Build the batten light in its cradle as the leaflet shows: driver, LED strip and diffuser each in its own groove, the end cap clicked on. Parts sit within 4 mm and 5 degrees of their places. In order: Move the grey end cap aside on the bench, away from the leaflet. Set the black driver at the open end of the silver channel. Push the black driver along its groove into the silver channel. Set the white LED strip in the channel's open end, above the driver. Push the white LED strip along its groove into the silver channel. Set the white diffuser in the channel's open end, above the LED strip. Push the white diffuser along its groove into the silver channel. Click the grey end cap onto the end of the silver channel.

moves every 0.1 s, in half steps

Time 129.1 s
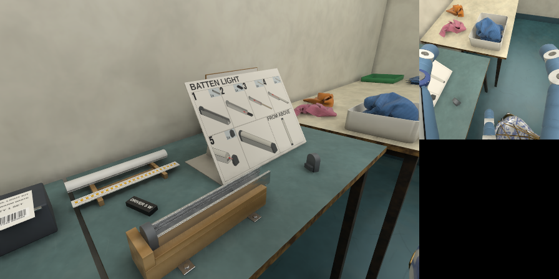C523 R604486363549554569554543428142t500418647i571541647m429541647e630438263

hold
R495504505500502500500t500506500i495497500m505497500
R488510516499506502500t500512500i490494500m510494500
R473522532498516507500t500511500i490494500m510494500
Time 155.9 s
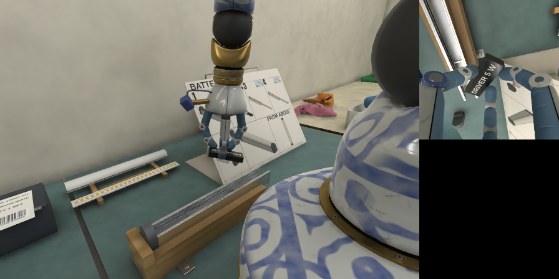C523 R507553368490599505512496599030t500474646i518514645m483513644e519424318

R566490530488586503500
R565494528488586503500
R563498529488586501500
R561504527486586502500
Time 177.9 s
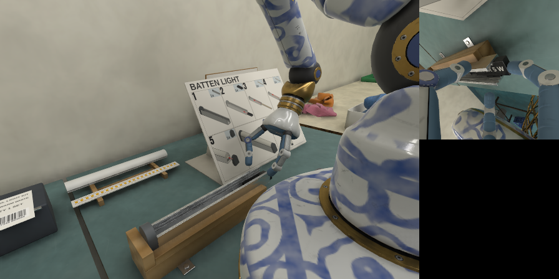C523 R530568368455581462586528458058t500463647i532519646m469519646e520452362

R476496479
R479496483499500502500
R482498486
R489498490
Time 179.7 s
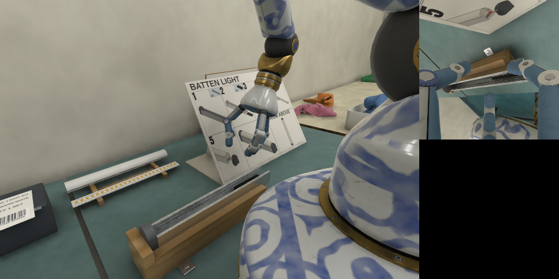C523 R516555374466592479587522456057t500463647i532519646m469519646e512437339

R373476467527520478500
R371490459526520481500
R371502459523520486500
R372510468519518487500e445518409
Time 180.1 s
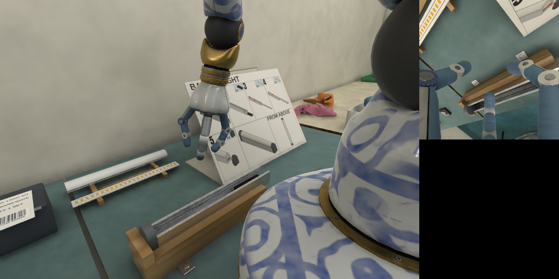C523 R491552367478598501583519447057t500463647i532519646m469519646e506430313

R371518480515516486500e421544419
R369526499507516486500e406570440
R374532516501518487500
R381536533493522487500
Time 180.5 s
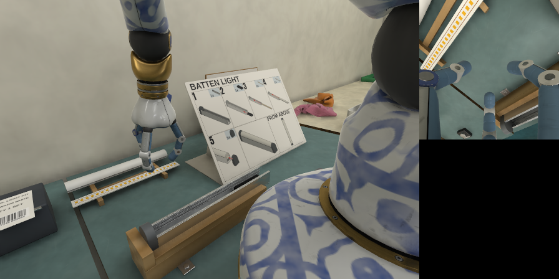C523 R464557367489599510577515438057t500463647i532519646m469519646e487444300

R386542540488524487500
R402550542486522487500
R421552539487520491500
R453546527491514496500
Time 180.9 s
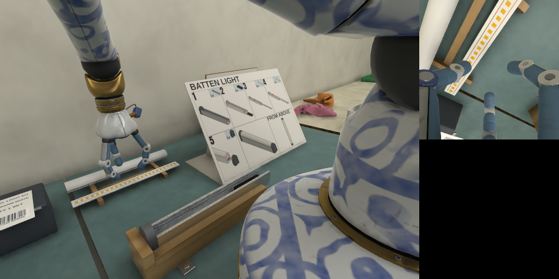C523 R443567375500600503567502426057t500463647i532519646m469519646e473466308

R481536513496506499500
R495520505498502501500
hold
hold
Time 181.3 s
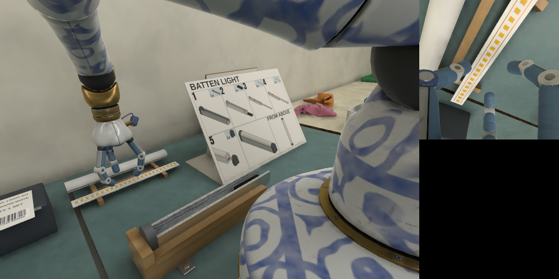C523 R440572377501600500565500424057t500463647i532519646m469519646e472471311

hold
R506502507500502500500
R512504515500504500500
R516512523498504501500
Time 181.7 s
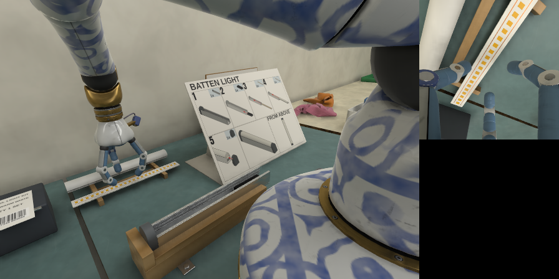C523 R441572378500600500564500423057t500463647i532519646m469519646e472472313

R516520523499504502500
R510530516
R503536505500502500500
R501532502
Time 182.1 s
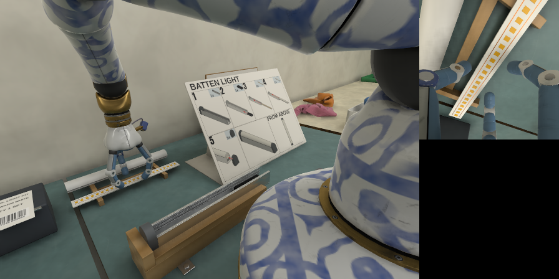C523 R443578381500600500562500422057t500463647i532519646m469519646e471475317

R500524500
hold
hold
R500500500
hold
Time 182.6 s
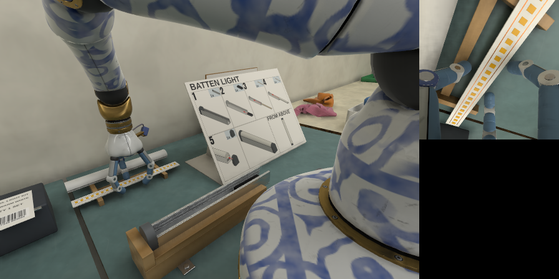C523 R443581381500600500562500422057t500463647i532519646m469519646e471477317

Rt500503500i498499500m501499500
Rt500509500i493496500m506496500
Rt500512500i490494500m509494500
Rt500511500i490494500m509494500
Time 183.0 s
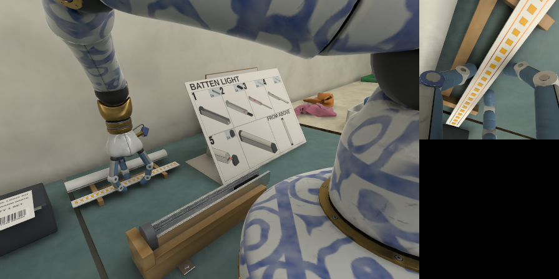C523 R443581381500600500562500422041t500472647i525515647m475515646e471477317

Rt500505500i496497500m503498500
Rt500499499i496497500m498501500
Rt500504498i498497499m502498499
Rm503497499
R500498500i499498499
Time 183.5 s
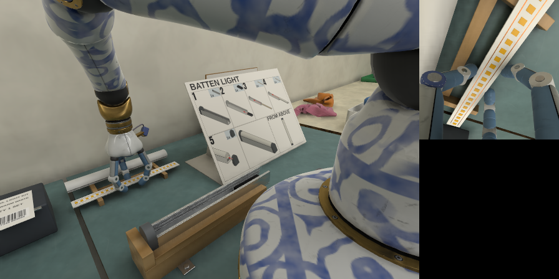C523 R443581381500600500562500422038t500473647i522514647m476515646e471477317

R500492500
R500482500
R500468500
R500456500
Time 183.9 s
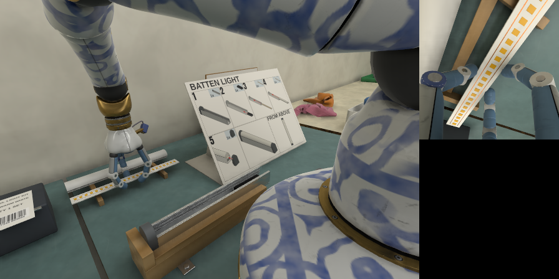C523 R443578381500600500562500422038t500473647i523514647m477515646e471475316

R500458500
R502470499
R502484499e500496492
hold
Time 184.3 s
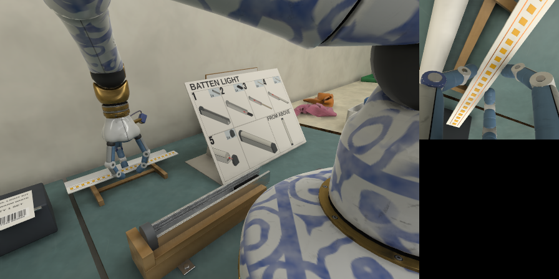C523 R443571381500600500562500422038t500473647i523514647m477515646e472471315

hold
Ri498497498m501497499
R500498500
R503494489499504502500
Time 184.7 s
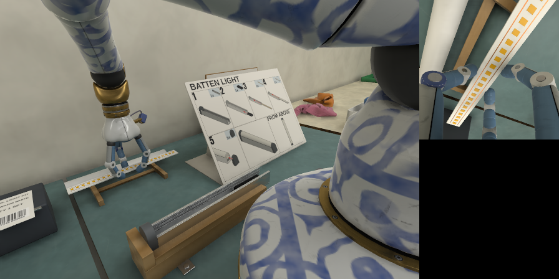C523 R443571381500600500562500422038t500473647i522514646m476514646e472471315

R509488473498510507500
R524476448495520512500
R541466429493528512500i499497500m501498500
R564458421490534511500
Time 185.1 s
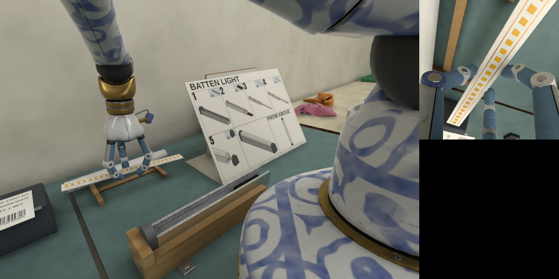C523 R448567372492600497551501414038t500473647i522514646m476514646e476461308

R584454424491536506500
R603456442492532502500
R616462461495524497500e548438471
R621472489496512493500
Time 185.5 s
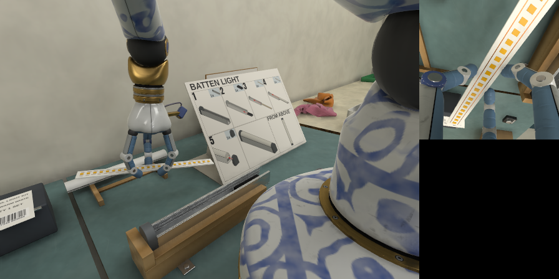C523 R468558359488599495531499405038t500473647i523514646m476514647e487445300

R623480513498500492500
R625488534498490492500
R624492546498482494500
R622496555497478497500
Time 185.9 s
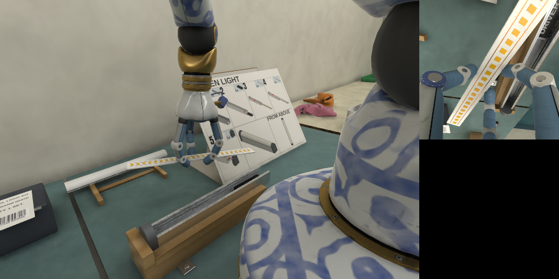C523 R493555364492599493535497407038t500473647i523514646m476514647e493438307

R621498559498478499500
R619498560498480501500
R618496556499482502500
R620500555499486502500
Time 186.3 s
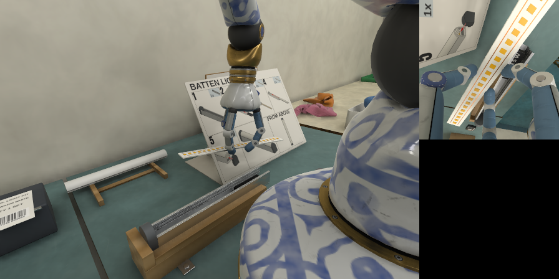C523 R518555375491599490549495413038t500473647i523514646m476514647e500438326

R621504553501488502500
R619514553504488499500
R615522553505488497500
R610532550509490494500
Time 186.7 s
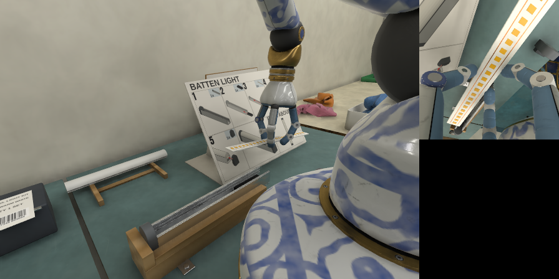C523 R543557386492599490556496418038t500473647i523514646m476514647e509442345

R603540545512490491500
R586542535512492491500
R562540523512494491500
R531532508509496494500
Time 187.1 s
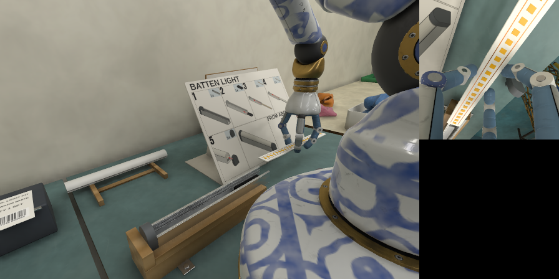C523 R562566394498600497561499421038t500473647i523514646m476514647e517448357

R507520496505498495500
R498510492
hold
R499502498
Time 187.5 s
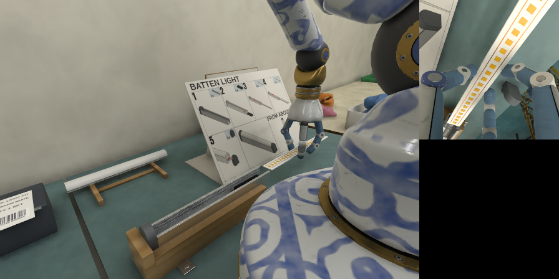C523 R563569393500600499562499422038t500473647i523514646m476514647e517449358

R498500501
hold
hold
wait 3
R499500498
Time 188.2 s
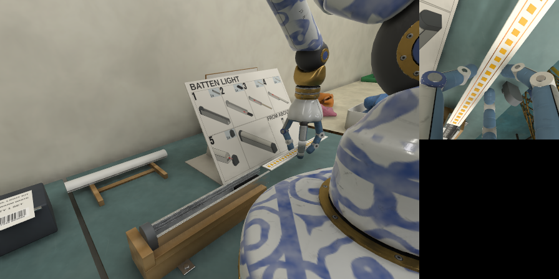C523 R563569393500600499562499421038t500473647i523514646m476514647e517449358

R497504495501500502500
R494506493
R492506494501498502500
R492504494
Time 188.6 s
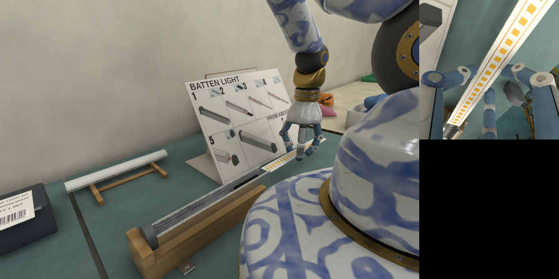C523 R561571392499600499563500422038t500473647i523514646m476514647e518449358

R494504493
R494504491
R494502491
R492500494e490502494
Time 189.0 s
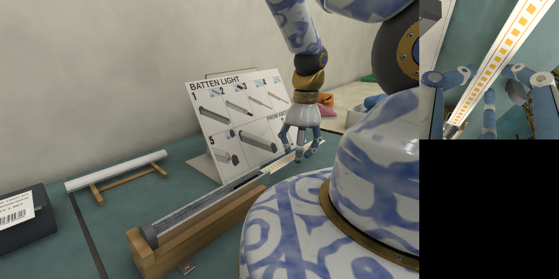C523 R560571390499600499563500422038t500473647i523514646m476514647e517449357

R492498494
R490498492
R492498492
R492500494
